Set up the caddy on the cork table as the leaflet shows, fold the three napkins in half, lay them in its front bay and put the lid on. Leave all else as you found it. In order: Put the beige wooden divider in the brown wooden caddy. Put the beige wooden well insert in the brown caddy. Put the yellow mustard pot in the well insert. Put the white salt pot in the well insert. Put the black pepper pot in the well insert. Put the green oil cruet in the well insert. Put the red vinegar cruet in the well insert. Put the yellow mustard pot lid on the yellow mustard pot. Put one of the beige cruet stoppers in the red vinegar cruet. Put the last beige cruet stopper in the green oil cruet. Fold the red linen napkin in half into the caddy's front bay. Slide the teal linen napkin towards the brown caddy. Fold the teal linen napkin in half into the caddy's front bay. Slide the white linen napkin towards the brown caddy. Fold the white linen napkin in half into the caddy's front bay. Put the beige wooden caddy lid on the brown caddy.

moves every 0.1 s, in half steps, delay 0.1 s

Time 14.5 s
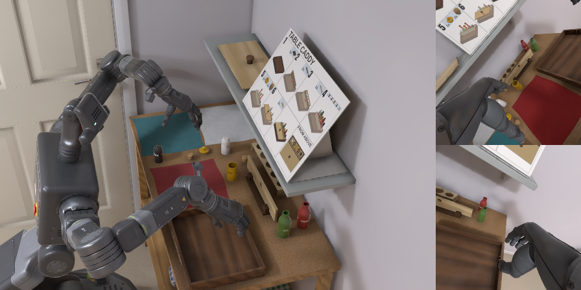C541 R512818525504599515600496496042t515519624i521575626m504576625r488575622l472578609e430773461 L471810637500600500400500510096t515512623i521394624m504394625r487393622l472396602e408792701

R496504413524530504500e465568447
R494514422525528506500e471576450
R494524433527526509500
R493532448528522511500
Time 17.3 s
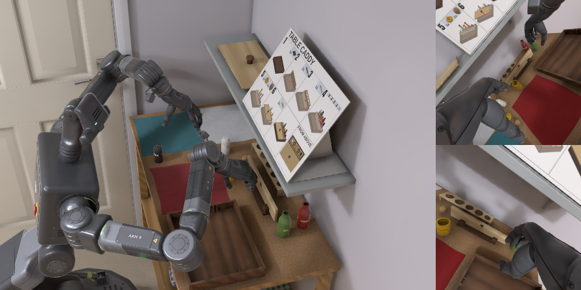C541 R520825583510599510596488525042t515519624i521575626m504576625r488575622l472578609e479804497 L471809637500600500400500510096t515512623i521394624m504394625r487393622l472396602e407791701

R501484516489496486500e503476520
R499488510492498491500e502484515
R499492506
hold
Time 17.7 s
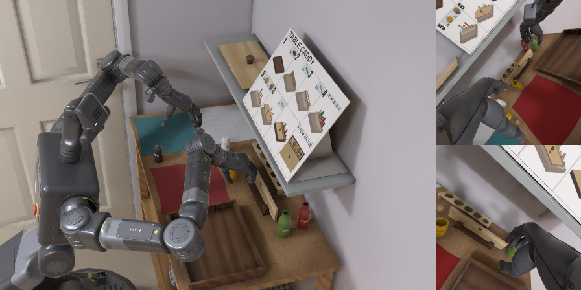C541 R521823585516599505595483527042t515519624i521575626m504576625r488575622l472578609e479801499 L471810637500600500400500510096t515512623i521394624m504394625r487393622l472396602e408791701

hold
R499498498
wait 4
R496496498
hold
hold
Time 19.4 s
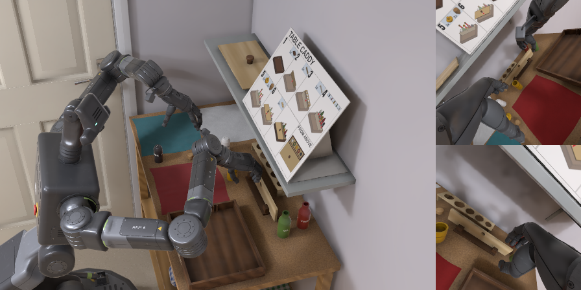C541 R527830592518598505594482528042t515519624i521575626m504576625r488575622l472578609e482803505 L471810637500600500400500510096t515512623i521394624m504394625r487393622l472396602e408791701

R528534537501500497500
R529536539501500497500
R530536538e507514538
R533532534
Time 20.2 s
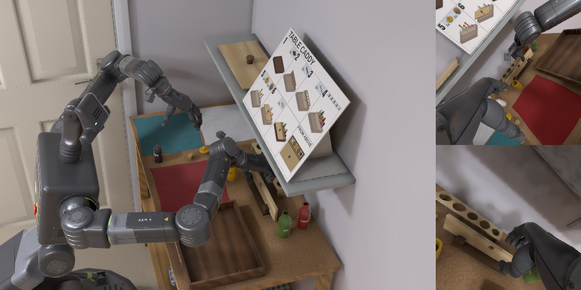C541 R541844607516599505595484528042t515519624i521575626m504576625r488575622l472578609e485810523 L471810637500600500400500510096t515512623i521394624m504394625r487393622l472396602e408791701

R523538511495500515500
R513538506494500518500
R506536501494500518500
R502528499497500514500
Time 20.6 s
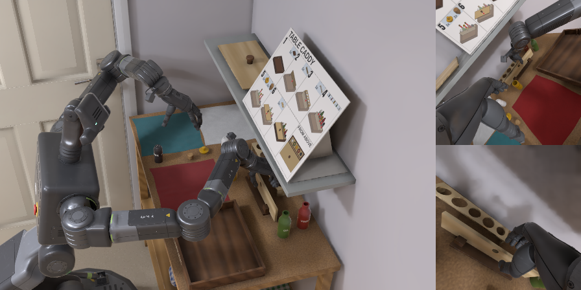C541 R545852609505600501596495528042t515519624i521575626m504576625r488575622l472578609e485813529 L471810637500600500400500510096t515512623i521394624m504394625r487393622l472396602e408791701

R500520500499500510500
R501510497499500506500
hold
hold
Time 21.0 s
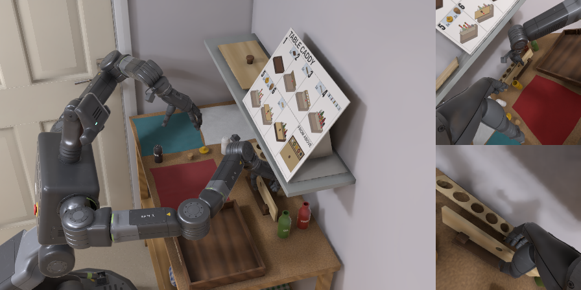C541 R545855609500600500596500529042t515519624i521575626m504576625r488575622l472578609e485815531 L471810637500600500400500510096t515512623i521394624m504394625r487393622l472396602e408791701

hold
Rt500504500i500494500m500495500r500495500l500495500
hold
Rt500504500i500494500m500495500r500495500l500495500
Rt500504500i500494500m500495500r500495500l500495500
Ri500494500m500495500r500495500l500495500
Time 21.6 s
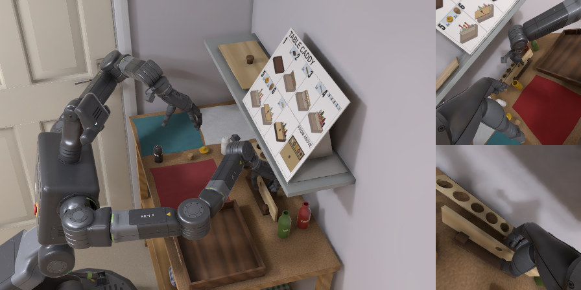C541 R545855609500600500596500529032t515522624i521569626m504570625r488570622l472573609e485815531 L471810637500600500400500510096t515512623i521394624m504394625r487393622l472396602e407791701

Rt500504500i500494500m500495500r500495500l500495500
Rt500504500i500494500m500495500r500495500l500495500
Rt500504500i500494500m500495500r500495500l500495500
Rt500504500i500494500m500495500r500495500l500495500
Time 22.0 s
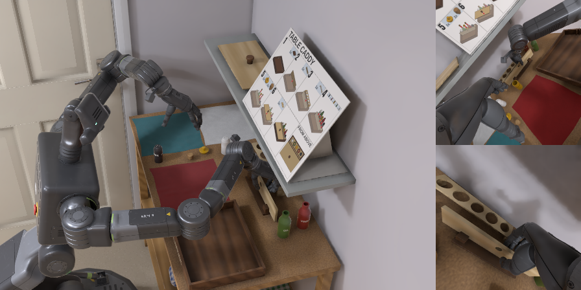C541 R545855609500600500596500529020t515527624i521561626m504564625r488563622l472566609e485815531 L471810637500600500400500510096t515512623i521394624m504394625r487393622l472396602e408791701

Rt500504500i500493500m500495500r500495500l500495500
Rt500504500i500493500m500495500r500494500l500495500
Rt500504500i500494499m500495500r500494500l501495500
Rt500505500i500497499m500495500r500494500l501495500
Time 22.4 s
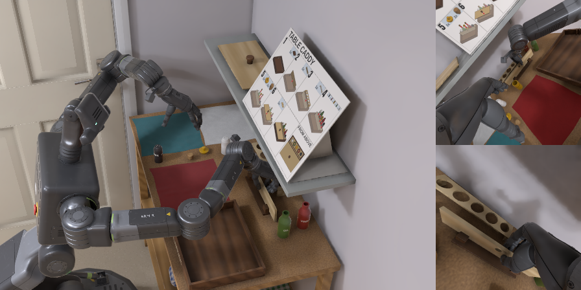C541 R545855609500600500596500529010t515531624i521555626m504558625r488558622l472560609e485815531 L471810637500600500400500510096t515512623i521394624m504394625r487393622l472396602e408791701

Rt499500500m500495500r500495500l500495500
Rt500507498i500494498m500498499r500494500l500493500
Rt502523491i499486494m500496497l500494500
Rt505537482i498479490m500493495r501494497
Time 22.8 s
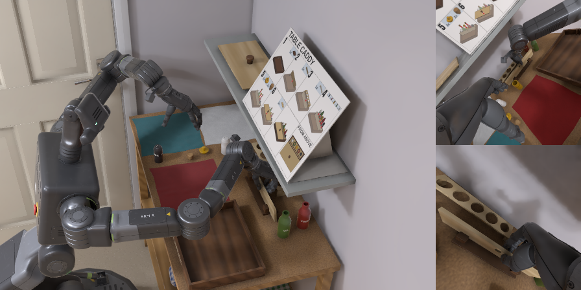C541 R545855609500600500596500529006t515532625i521552626m504553626r487552622l472554609e485815531 L471810637500600500400500510096t515512623i521394624m504394625r487393622l472396602e408791701

Rt505540479i497477489m501492495r501492496
Ri497476488m501492495l500499500
Ri497475487m501491496
Ri497474486
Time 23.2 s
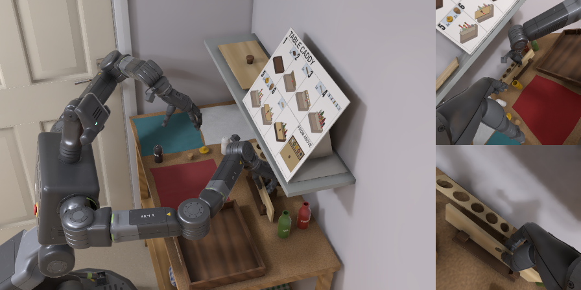C541 R545855609500600500596500529001t516535623i521552626m505552624r486550622l472550609e485815531 L471810637500600500400500510096t515512623i521394624m504394625r487393622l472396602e407791701

hold
hold
R496492498501500497500
R496488498501500494500
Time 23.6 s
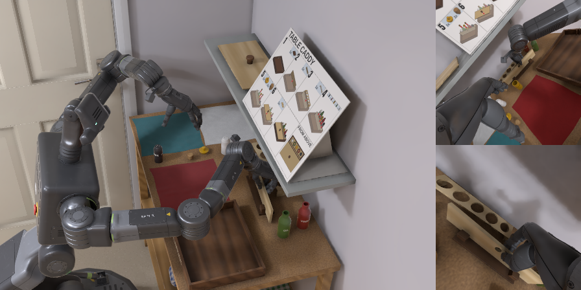C541 R545855609500600500596500529001t516535624i522552626m505551624r486549622l472549609e485815531 L471810637500600500400500510096t515512623i521394624m504394625r487393622l472396602e408791701

R496480498503500493500e500488493
R495476496503500493500
R495472496
R494474499501500497500r502493497
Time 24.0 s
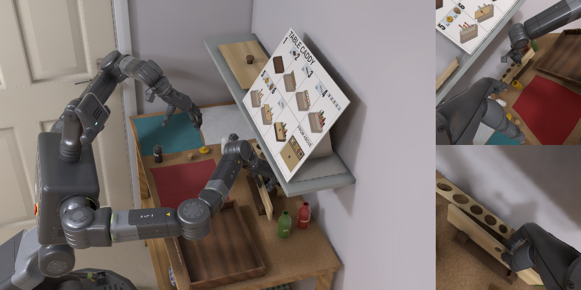C541 R544852609504600501596496529001t516535624i522552626m505551624r486549622l472549609e485812529 L471810637500600500400500510096t515512623i521394624m504394625r487393622l472396602e407791701

R497478499
R497484499
hold
hold
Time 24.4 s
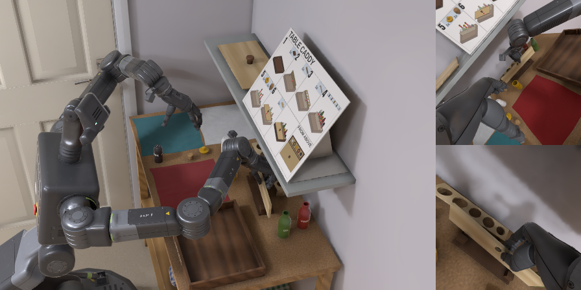C541 R544848609505600501596495529001t517535624i522552626m505551624r487548622l472549609e485811529 L471810637500600500400500510096t515512623i521394624m504394625r487393622l472396602e407791701

hold
R490486492502496496500t502538480m500493496r502493496
R480474487504494495500
R470460474504492495500
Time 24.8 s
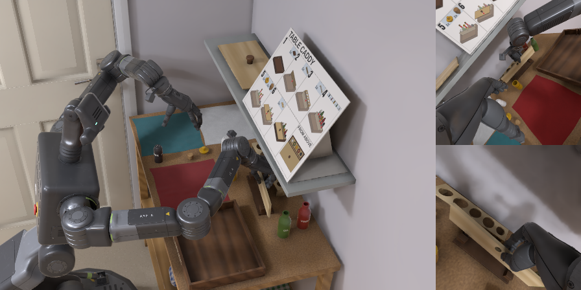C541 R543847608506600502595494530001t517535624i522552626m505551624r487548622l472549609e485811528 L471810637500600500400500510096t515512623i521394624m504394625r487393622l472396602e407791701

R465454466504492495500
R465456456
R466462448502496499500
R467470443e490488438
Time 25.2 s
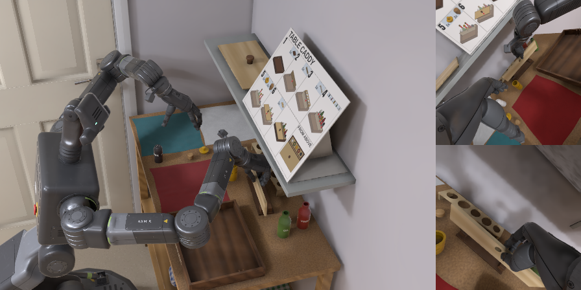C541 R536839600509600505594490534001t517535624i522552626m505551624r487548621l472549609e484809515 L471810637500600500400500510096t515512623i521394624m504394625r487393622l472396602e407791701

R468476440501496502500e488488439
R471484438
R472492435499496503500
R472498432
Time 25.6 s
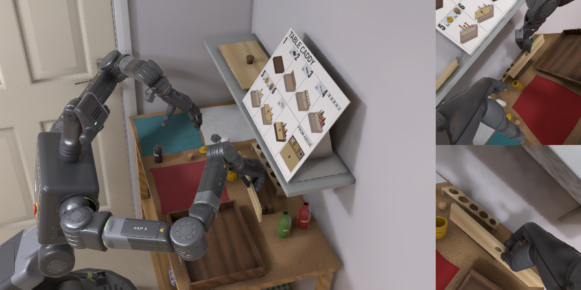C541 R531836588508600505593491536001t517535624i522552626m505551624r487548621l472549609e481807503 L471810637500600500400500510096t515512623i521394624m504394625r487393622l472396602e407791701

R475500433499496503500
R475500433
R472500432499498503500i497473486m500494497
R471498434499498503500
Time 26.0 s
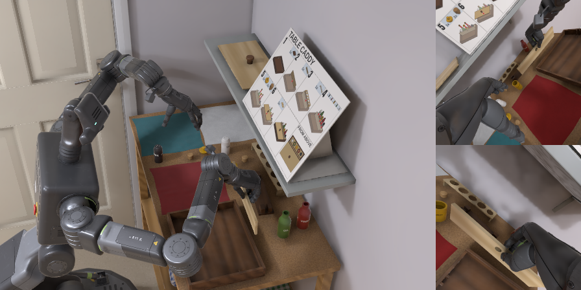C541 R527836577507600505592492537001t517535624i522552626m505551624r487548621l472549609e478809493 L471810637500600500400500510096t515512623i521394624m504394625r487393622l472396602e407791701

R473500434
R473500434499496503500t501537481i498471485e466502441
R473502434
R472508440498496501500
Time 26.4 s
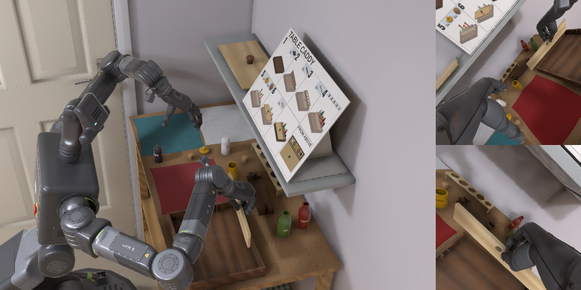C541 R521837563505600505592493539001t516536624i520553626m504551624r487547621l472549609e470810478 L471810637500600500400500510096t515512623i521394624m504394625r487393622l472396602e408792701

R471518445
R472528454498496501500
R473530460
R479526473501498502500
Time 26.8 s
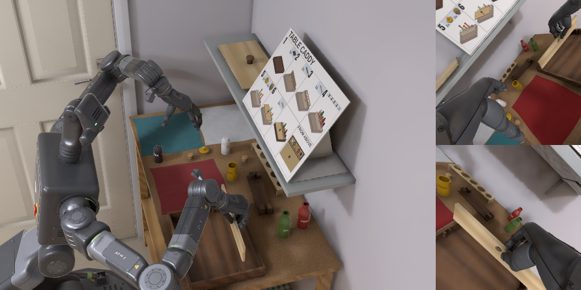C541 R516842553505600504591494541001t516536624i520553626m504551624r487547621l472549609e463813469 L471809637500600500400500510096t515512623i521394624m504394625r487393622l472396602e408791701

R484518482
R492508491t500536481i498471484
hold
hold
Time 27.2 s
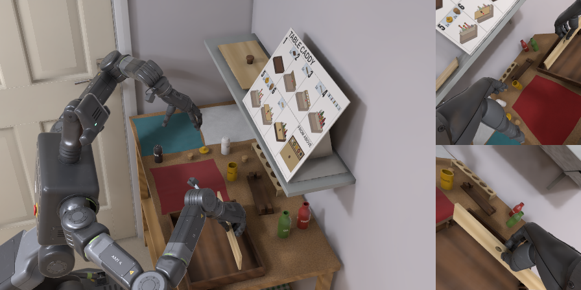C541 R514845550504600505591494542001t516535624i521553626m504551624r487547621l472549609e460815466 L471810637500600500400500510096t515512623i521394624m504394625r487393622l472396602e408791701

hold
hold
hold
R497496502
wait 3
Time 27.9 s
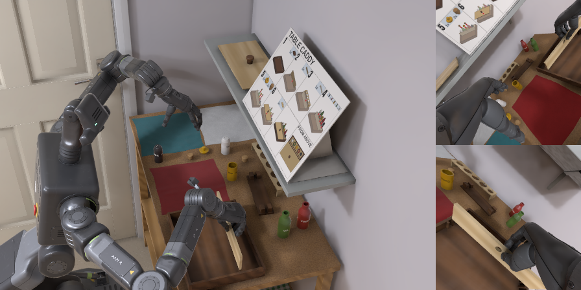C541 R514844550504600505591494542001t516535624i521553626m504551624r487547621l472549609e461815466 L471810637500600500400500510096t515512623i521394624m504394625r487393622l472396602e408791701

R498500501502496499500
R497502499503494498500t499536481
R497504499503494498500
R497504499503494498500
hold
